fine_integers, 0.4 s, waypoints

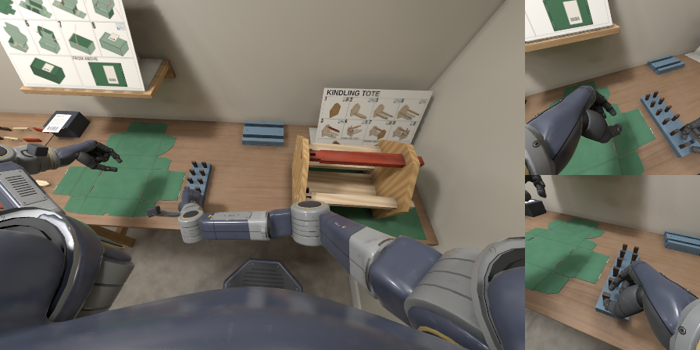R 335 316 933, 0 52 -86, 100 1 0, 8, tips 15 30 124, 16 63 126, 6 43 74, -9 40 66, -21 39 59. L 415 515 1071, 0 -50 -87, -100 0 0, 9, tips 15 -30 125, 15 -63 126, 6 -44 75, -10 -40 66, -22 -39 60. Base. Head 4 60. Camera 99 8 1604, 50 3 -87, 6 -100 0
33471,31627,93262,-19039,-19275,-5344,812,1500,3011,12416,1562,6341,12558,591,4304,7354,-947,3993,6559,-2147,3934,5939,41542,51526,107097,19276,-19278,5168,851,1498,-2997,12458,1539,-6332,12566,618,-4364,7482,-980,-3989,6639,-2152,-3908,6017,0,0,0,612,10481

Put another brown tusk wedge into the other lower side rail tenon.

33478,32326,92259,-19026,-19271,-5352,808,1487,3088,12415,1550,6316,12555,579,4313,7374,-950,3986,6555,-2142,3952,5920,41533,51526,107091,19272,-19275,5173,856,1503,-3010,12458,1523,-6367,12571,608,-4345,7517,-980,-3990,6650,-2133,-3917,6016,-7,10,4,584,10469
